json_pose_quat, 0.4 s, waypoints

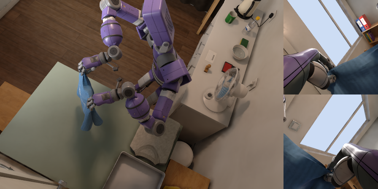R 539 26 1248, 50 0 -87, 87 0 50, 1, tips 18 33 124, 22 50 125, 4 48 126, -13 47 122. L 540 223 1248, 50 -1 -87, -87 0 -50, 0, tips 19 -44 121, 26 -60 126, 4 -59 126, -13 -53 122. Base. Camera 616 658 2426, -28 -32 -91, -93 33 16
{"right": {"position": [0.539, 0.026, 1.248], "rotation": [0.183, 0.684, 0.683, 0.181], "gripper": 0.001, "thumb": [0.018, 0.033, 0.124], "index": [0.022, 0.050, 0.125], "middle": [0.004, 0.048, 0.126], "ring": [-0.013, 0.047, 0.122]}, "left": {"position": [0.540, 0.223, 1.248], "rotation": [0.180, -0.683, 0.684, -0.184], "gripper": 0.000, "thumb": [0.019, -0.044, 0.121], "index": [0.026, -0.060, 0.126], "middle": [0.004, -0.059, 0.126], "ring": [-0.013, -0.053, 0.122]}, "base": [0.000, 0.000, 0.000]}

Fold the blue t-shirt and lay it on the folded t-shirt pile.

{"right": {"position": [0.539, 0.026, 1.249], "rotation": [0.183, 0.683, 0.683, 0.181], "gripper": 0.000, "thumb": [0.019, 0.066, 0.109], "index": [0.018, 0.027, 0.114], "middle": [0.005, 0.036, 0.119]}, "left": {"position": [0.539, 0.223, 1.249], "thumb": [0.019, -0.069, 0.108], "index": [0.020, -0.039, 0.117], "middle": [0.005, -0.046, 0.120], "ring": [-0.013, -0.052, 0.122]}, "base": [-0.010, 0.000, 0.041]}
